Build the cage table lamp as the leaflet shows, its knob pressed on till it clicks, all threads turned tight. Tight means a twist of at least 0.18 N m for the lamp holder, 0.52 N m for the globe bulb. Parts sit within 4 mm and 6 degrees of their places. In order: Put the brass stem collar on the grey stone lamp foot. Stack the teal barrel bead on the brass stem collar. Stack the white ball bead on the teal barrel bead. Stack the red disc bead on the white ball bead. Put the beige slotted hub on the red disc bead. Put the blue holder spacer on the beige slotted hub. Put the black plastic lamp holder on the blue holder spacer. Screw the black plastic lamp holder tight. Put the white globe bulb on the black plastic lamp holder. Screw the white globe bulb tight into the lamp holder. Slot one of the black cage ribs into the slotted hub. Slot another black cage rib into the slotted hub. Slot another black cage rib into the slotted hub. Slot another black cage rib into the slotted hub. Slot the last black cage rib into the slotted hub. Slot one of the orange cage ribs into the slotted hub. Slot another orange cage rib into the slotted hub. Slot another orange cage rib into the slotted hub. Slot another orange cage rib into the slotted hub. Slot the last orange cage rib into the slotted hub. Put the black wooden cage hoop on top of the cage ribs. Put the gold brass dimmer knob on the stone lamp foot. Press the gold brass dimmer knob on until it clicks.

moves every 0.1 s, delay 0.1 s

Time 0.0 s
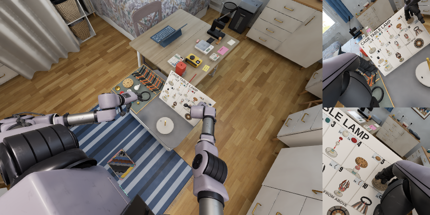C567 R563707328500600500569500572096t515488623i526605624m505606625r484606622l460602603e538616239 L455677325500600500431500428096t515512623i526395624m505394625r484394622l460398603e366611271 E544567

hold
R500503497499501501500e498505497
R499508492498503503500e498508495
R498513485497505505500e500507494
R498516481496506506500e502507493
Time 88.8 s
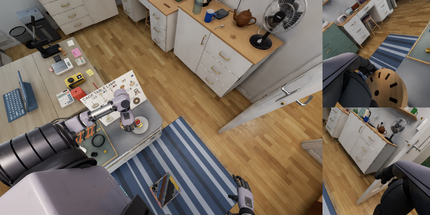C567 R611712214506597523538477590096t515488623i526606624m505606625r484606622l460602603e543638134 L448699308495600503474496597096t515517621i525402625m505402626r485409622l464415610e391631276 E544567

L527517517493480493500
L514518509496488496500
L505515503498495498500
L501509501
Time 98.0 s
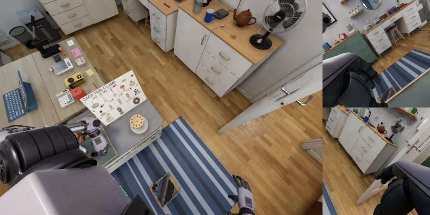C567 R611711214506597523538477590096t515488623i526606624m505606625r484606622l460602603e543638134 L402719262502597475451523584037t515481624i523428625m505430625r489460566l473462559e369610263 E544567

L462512465501497501500t501486498i499507499m500506498r500500498l500500498
L462514464503497501500t500499500i500499500m500499500r500499500l500500501
L462515463505496501500i500497500r500500501
L465516464509495502500
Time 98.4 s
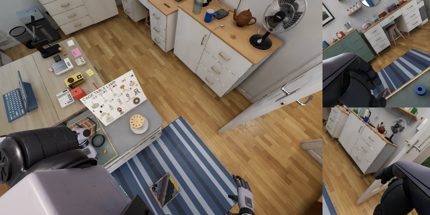C567 R611711214506597523538477590096t515488623i526606624m505606625r484606622l460602603e543638134 L386724247502598478447520582027t516473624i522431625m505431625r489460565l473462559e367608254 E544567

L468519467514495502500i500499500
L476520474515496502500
L486520484511497501500
L494515493506499501500
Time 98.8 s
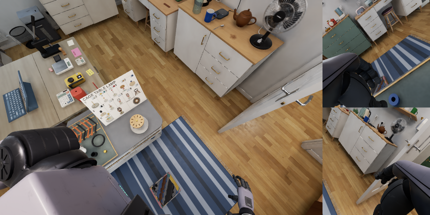C567 R611711214506597523538477590096t515488623i526606624m505606625r484606622l460602603e543638134 L374733234501600497441503580034t515478624i523429625m505429625r489460566l473462560e367606242 E544567

L499508499
hold
hold
hold
L499508500
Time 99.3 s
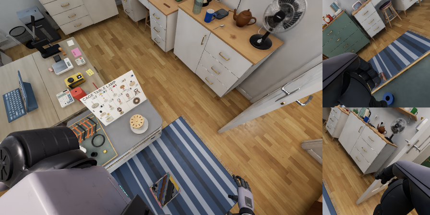C567 R611711214506597523538477590096t515488623i526606624m505606625r484606622l460602603e543638134 L373736234500600500440500580034t515478624i523429625m505429625r489460566l473462560e370609239 E544567

L499516500500499500500
L501518500
L500517500
L499515501
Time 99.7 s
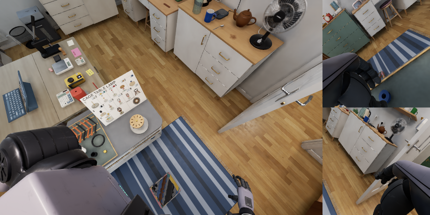C567 R611711214506597523538477590096t515488623i526606624m505606625r484606622l460602603e543638134 L373741233501600500440500580034t515478624i523429625m505429625r489460566l473462560e373615239 E544567

L500511500t500498500i500501500m500502500
L500506500t500495500i500504500m500505500
L500502500t500491500i499508500m500508500
Lt501490500i499510500m500505500
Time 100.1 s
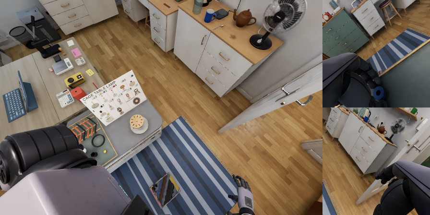C567 R611712214506597523538477590096t515488623i526606624m505606625r484606622l460602603e543638134 L372746234500600500440500580031t514476624i523430625m505431625r489460566l473462560e377620240 E544567

Lt501495500i500505500m500505500
Lt501493500i500504500m500504500
Lt502495498i500501499m500501499r500500499l500500499
Lt502490498i500503499m500502499r500500498l500500498
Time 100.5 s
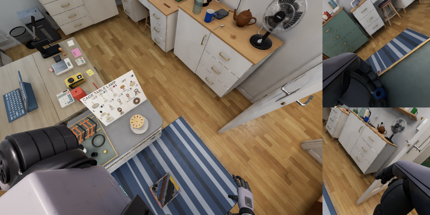C567 R611712214506597523538477590096t515488623i526606624m505606625r484606622l460602603e543638134 L372745234500600500440499580022t514474625i522437625m505437626r489460566l473462560e377620240 E544567

Lt502486496i500504498m500503498r500500497l500500497
Lr500500497
Lt502486497i500505499m500504499r500500497l500500498
Lr500500497l500500498
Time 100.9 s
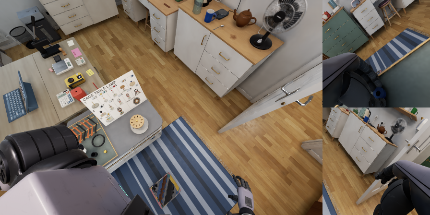C567 R611712214506597523538477590096t515488623i526606624m505606625r484606622l460602603e543638134 L372745234500600501440499580020t514472624i522438625m505437625r489460564l473462557e377620240 E544567

Lr500500497l500500498
Lm500505498r500500497l500500498
hold
Lr500499497l500499498
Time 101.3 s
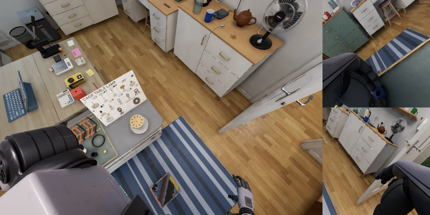C567 R611712214506597523538477590096t515488623i526606624m505606625r484606622l460602603e543638134 L372745234500600500440500580020t514472624i522438625m505437625r489460560l473462555e377620240 E544567

hold
L503501499
L504491501499500500500r500499499l500499498
L506479504498499500500
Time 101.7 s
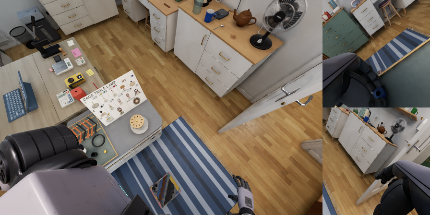C567 R611712214506597523538477590096t515488623i526606624m505606625r484606622l460602603e543638134 L373745234500600500440500580020t514472625i522438625m505437625r488459557l473461553e377620240 E544567

L512470513495496502500
L521468523492494503500t501488497i500506498r500498499l500499499
L530471530491493503500
L535473534492493503500
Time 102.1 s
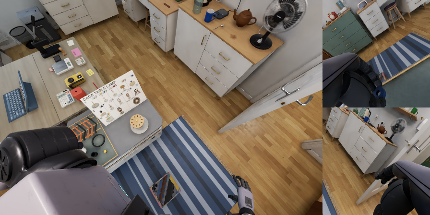C567 R611711214506597523538477590096t515488623i526606624m505606625r484606622l460602603e543638134 L378734239497600493436503577019t515471625i522437625m505437625r488458556l472460551e369609242 E544567

L537475535494493503500
L538477536495492503500
L538479536497492503500
L538480536499492503500
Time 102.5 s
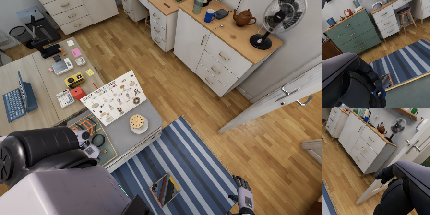C567 R611711214506597523538477590096t515488623i526606624m505606625r484606622l460602603e543638134 L393723253493598483428507569019t515471625i522437625m505437625r488457556l472460551e365604254 E544567

L538481535500492502500t500489497
L537482534501492501500
L538482535502491501500
L538482536502491501500
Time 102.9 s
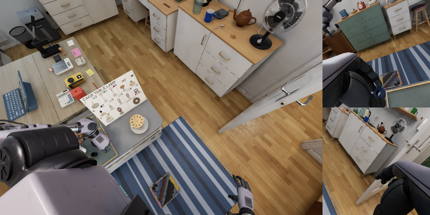C567 R611711214506597523538477590096t515488623i526606624m505606625r484606622l460602603e543638134 L409715269491598482420504560019t514471624i522437625m505437625r488457556l472460551e365600267 E544567

L537483535503491501500
L538483536504490501500
L538484535504490500500
L538485536504489499500
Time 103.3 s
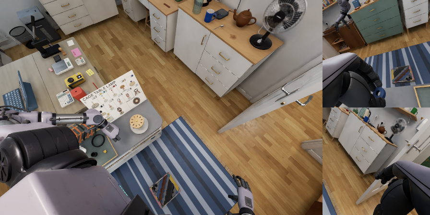C567 R611711214506597523538477590096t515488623i526606624m505606625r484606622l460602603e543638134 L425707284491598484413500548019t514471624i522437625m505437625r488457556l472460551e366598279 E544567

L537486535505489499500
L538487536506488499500
L538491536507486498500
L537495535507484497500
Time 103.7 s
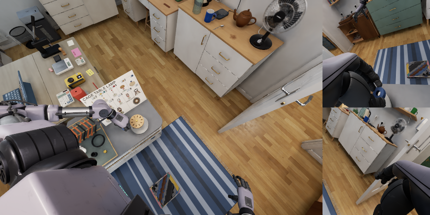C567 R611711214506597523538477590096t515488623i526606624m505606625r484606622l460602603e543638134 L441701300494599490406498533019t514471624i522437625m505437625r488457556l472460551e369600283 E544567

L533504531507484497500
L525512523506487498500
L515517513504492498500
L505516505503496499500
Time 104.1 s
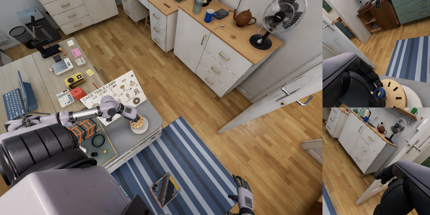C567 R611711214506597523538477590096t515488623i526606624m505606625r484606622l460602603e543638134 L455702314499600498401499512019t514471624i522437625m505437625r488457556l472460551e376616275 E544567

L500510501
hold
hold
hold
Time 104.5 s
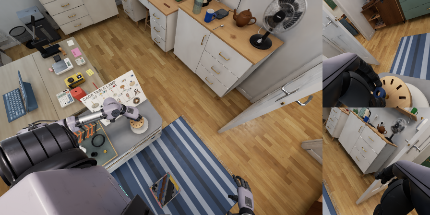C567 R611711214506597523538477590096t515488623i526606624m505606625r484606622l460602603e543638134 L457706315500600500400500508019t514471624i522437625m505437625r488457556l472460551e380622271 E544567

L500501499
L501502499
L501503500499500499500
L501503500
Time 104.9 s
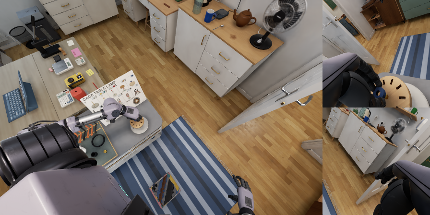C567 R611711214506597523538477590096t515488623i526606624m505606625r484606622l460602603e543638134 L457706315500600500400500508019t514471624i522437625m505437625r488457556l472460551e380623270 E544567

L501503500
L501505499
L500505500
L500504500
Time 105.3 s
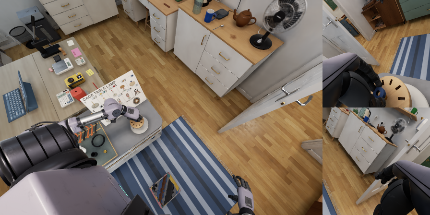C567 R611711214506597523538477590096t515488623i526606624m505606625r484606622l460602603e543638134 L457708315500600499400500508019t514471624i522437625m505437625r488457556l472460551e381624269 E544567

L500505500
L500505500
L500505500
L499505500
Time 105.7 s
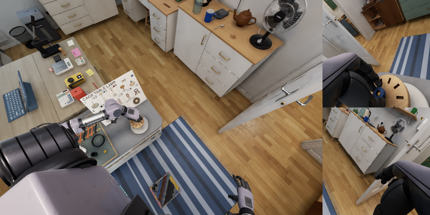C567 R611711214506597523538477590096t515488623i526606624m505606625r484606622l460602603e543638134 L457710315501600499400501508019t514471624i522437625m505437625r488457556l472460551e382626268 E544567

L500505500
L500504500
L500504500
L500505500
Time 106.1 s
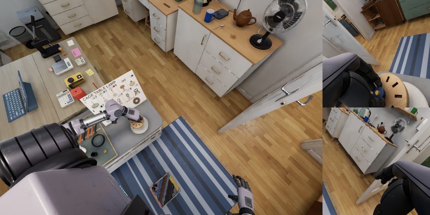C567 R611711214506597523538477590096t515488623i526606624m505606625r484606622l460602603e543638134 L457712315500600499400501508019t514471624i522437625m505437625r488457556l472460551e384627267 E544567

L500504500
hold
hold
Lt500494499i500503499m500503499
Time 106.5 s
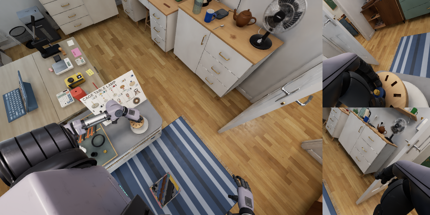C567 R611711214506597523538477590096t515488623i526606624m505606625r484606622l460602603e543638134 L457713315500600500400500508019t514471624i522437625m505437625r488457556l472460551e385628267 E544567

Lt500501500i500501500m500501500
Li500499500m500499500
Lt500501500
Li500499500m500499500
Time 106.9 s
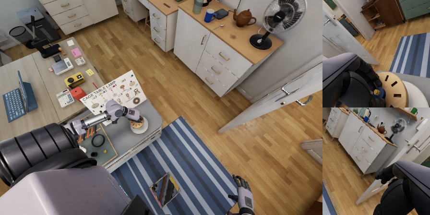C567 R611711214506597523538477590096t515488623i526606624m505606625r484606622l460602603e543638134 L457713315500600500400500508022t513473625i522437625m505436625r488457556l472460551e385628267 E544567

Lt500501500i500499500m500499500
Lt500505500i501494500m500494500
Lt501507500i501493500m500493500r500502504l500501504
Lt502507500r500503506
Lt502505500m500498500r500502507l500501504
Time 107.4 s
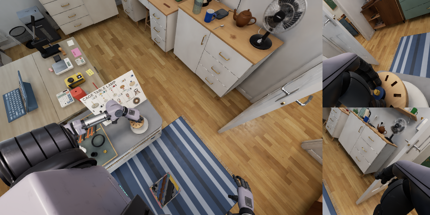C567 R611711214506597523538477590096t515488623i526606624m505606625r484606622l460602603e543638134 L457713315500600500400500508031t514476624i522431625m505431625r488457556l472460551e385628267 E544567

Lr500501506l500501504
Lr500501504l500501504
Lr500501503l500501504
Lt500499500l500501502
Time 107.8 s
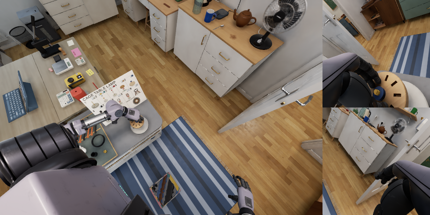C567 R611711214506597523538477590096t515488623i526606624m505606625r484606622l460602603e543638134 L457713315500600500400500508037t515481624i523429625m505429625r489460564l473461557e385628267 E544567

hold
Lt500494499i500503499m500503499
L499495500t500490498i500505499m500505498r500500497l500500497
L499484500500499500500t500488498i500506499m500505499
L496477498499493502500t500493499i500503500l500500498
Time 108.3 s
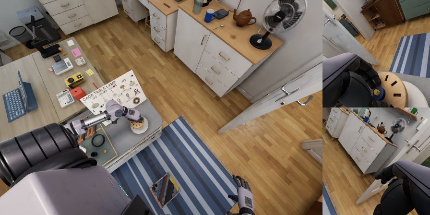C567 R611711214506597523538477590096t515488623i526606624m505606625r484606622l460602603e543638134 L457713315500600499400500508030t515476624i522431625m505431624r489460565l473462559e384628267 E544567

L491475494498482505500t500502501i500497501m500497501r500500501l500500501
L486480489497473506500t500511502i501491501m500492501r500500503l500500503
L482487486497469506500t500513502i501491501m500491501
L478492484498467507500
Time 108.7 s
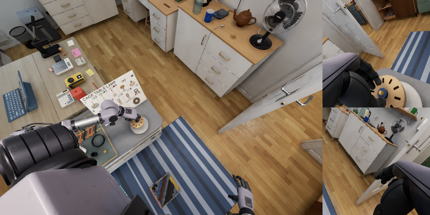C567 R611711214505597523538477590096t515488623i526606624m505606625r484606622l460602603e543638134 L453703312495600496401494485028t515473624i523430625m505430625r489460564l473462558e375618266 E544567

L476496483499466507500m500497500
L473499481499465507500
L471502480500465507500
L470504480501466507500
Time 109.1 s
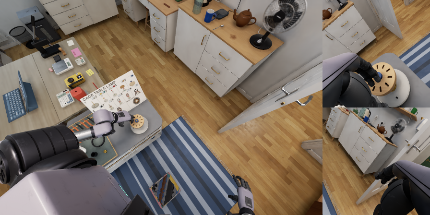C567 R611711214506597523538477590096t515488623i526606624m505606625r484606622l460602603e543638134 L443700305489599488422484440043t515482625i523425626m505424625r489460566l473462559e371614251 E544567

L469506479501466507500
L467507478501465508500
L467508478502466508500
L467509477502466508500
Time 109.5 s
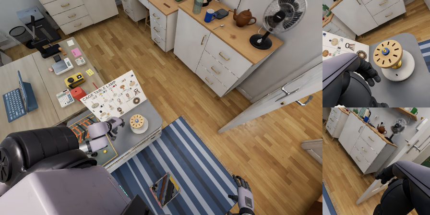C567 R611711214506597523538477590096t515488623i526606624m505606625r484606622l460602603e543638134 L430702296486598483463479410044t515483625i523424626m505424625r489460566l473462559e374613232 E544567

L466510477503466508500
L465511477503465508500
L466511476503466508500
L466512476504466508500
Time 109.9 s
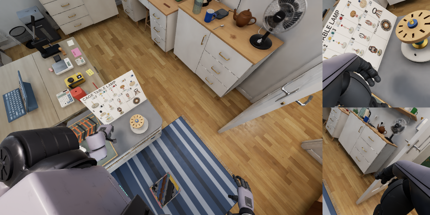C567 R611711214506597523538477590096t515488623i526606624m505606625r484606622l460602603e543638134 L416706286486597479514481403044t515483625i523424626m505424625r489460566l473462559e379613218 E544567

L466512476505466507500
L466513475505465506500
L466513476505466505500
L466515476506466505500
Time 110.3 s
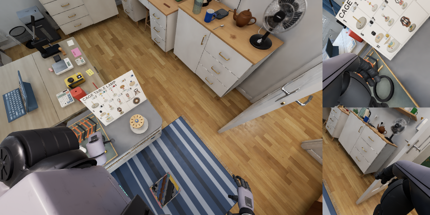C567 R611711214506597523538477590096t515488623i526606624m505606625r484606622l460602603e543638134 L402711276488597479561491421044t515483625i523424626m505424625r489460566l473462559e384613212 E544567

L467516476507466504500
L470517477508466502500
L471517478509467500500
L472519480510467499500
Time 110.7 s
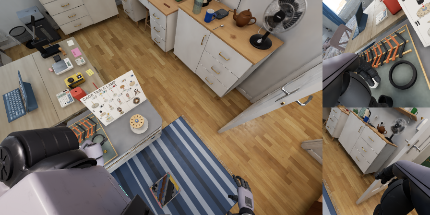C567 R611711214506597523538477590096t515488623i526606624m505606625r484606622l460602603e543638134 L388717266493599485592500460044t515483625i523424626m505424625r489460566l473462559e384614212 E544567

L476520482510469499500
L483521487508475498500
L490521492505484498500
L494517496503491499500
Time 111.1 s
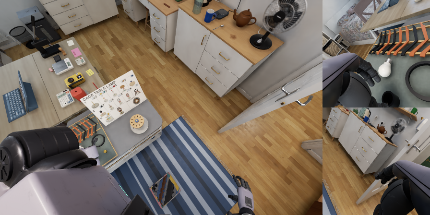C567 R611711214506597523538477590096t515488623i526606624m505606625r484606622l460602603e543638134 L378726259499600497600501504044t515483625i523424626m505424625r489460566l473462559e383615215 E544567

L498508498
hold
hold
L501508499
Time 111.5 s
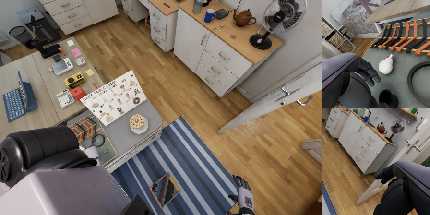C567 R611711214506597523538477590096t515488623i526606624m505606625r484606622l460602603e543638134 L377730258500600500599500512044t515483625i523424626m505424625r489460566l473462559e385617216 E544567

L501516499
L501519499500500501500
L501517500
L500515500
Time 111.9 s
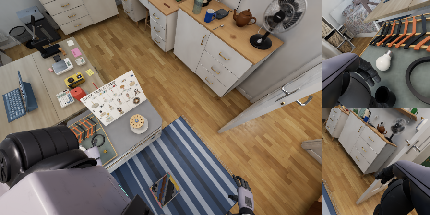C567 R611711214506597523538477590096t515488623i526606624m505606625r484606622l460602603e543638134 L377736257500600500599500512044t515483625i523424626m505424625r489460566l473462559e388621217 E544567

L500511500t500496499i500503499m500501500
L500506500t500493499i499506499m500505500
Lt500494500m500508500
Li500504500
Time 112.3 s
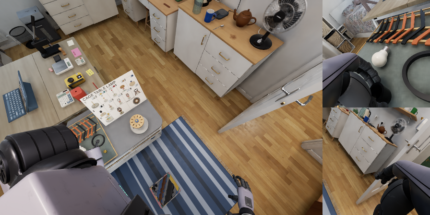C567 R611711214506597523538477590096t515488623i526606624m505606625r484606622l460602603e543638134 L377741257499600500599501511038t515479624i523427625m505425625r489460566l473462559e391625218 E544567

Lt500501500i500503500m500505500
Lt500498500i500499501m500501500
Lt500492498i500501500m500502499r500500499l500500499
Lt501486497i500504499m500504498r500500497l500500497
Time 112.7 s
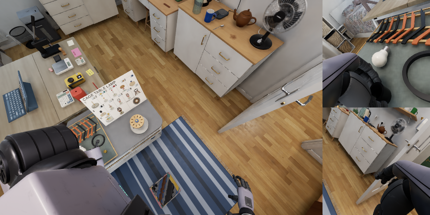C567 R611711214506597523538477590096t515488623i526606624m505606625r484606622l460602603e543638134 L377741257499600500599501512033t515478625i522431625m505431625r489460566l473462559e391625218 E544567

Lt501486497i500506499m500506498
Lt501487497i499507498m500508497r500500497
Lt501487497r500500497l500500498
Ll500500498
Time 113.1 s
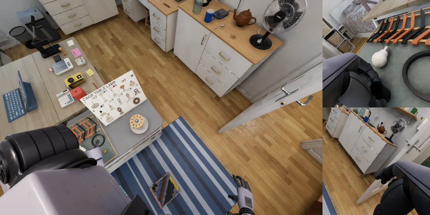C567 R611711214506597523538477590096t515488623i526606624m505606625r484606622l460602603e543638134 L377741257499600500599501512030t515475624i523430625m505431625r489460563l473462557e391625218 E544567

Lm500508498r500500497l500500498
Lr500499497l500500498
hold
L500498500r500499498l500499498
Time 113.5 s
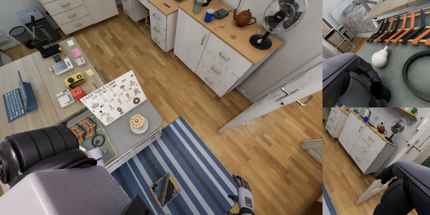C567 R611711214506597523538477590096t515488623i526606624m505606625r484606622l460602603e543638134 L377741257499600500599501511029t515475624i522431625m505431625r489460559l473462554e391625218 E544567

L501489501
L504479503500501500500r500499498l500499498
L512471508500503500500
L522467515500505501500
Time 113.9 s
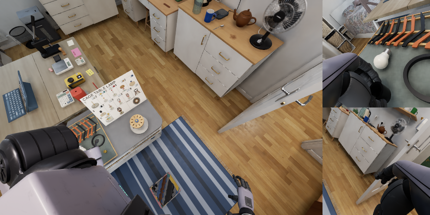C567 R611711214506597523538477590096t515488623i526606624m505606625r484606622l460602603e543638134 L378736258499600500599501511029t515475624i522431625m505431625r488459557l473461552e389622217 E544567

L531469522500506501500r500499499l500499499
L536471525501507501500
L538474526501506500500
L539476527501506500500
